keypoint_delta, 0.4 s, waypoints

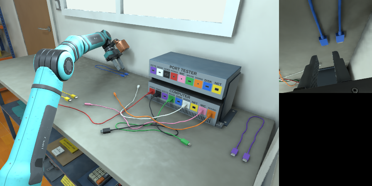R -116 410 1139, 52 74 -42, 63 0 78, 27. Base. Camera 465, 1 46 89, 100 -1 0

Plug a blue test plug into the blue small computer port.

R492559508527463479527463479 B500500500
